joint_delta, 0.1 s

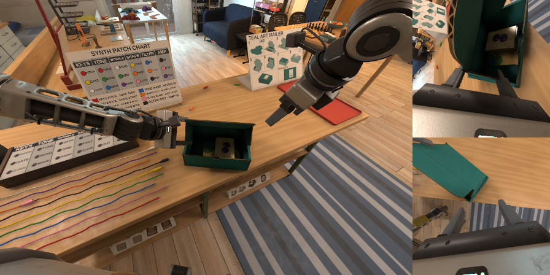R joints 112 48 -102 118 89 -70 18, 448 -134 273, 34 18 -92, 77 -62 17, 75. L joints 102 51 -135 117 4 -18 32, 479 122 130, 57 -55 -61, -74 -3 -67, 65. Torso joints 464. Base. Head 8 48. Camera 118 11 516, 66 9 -74, 14 -99 0

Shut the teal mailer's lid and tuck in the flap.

R498427519422565464398500 L502499498499502503500497 B500500500
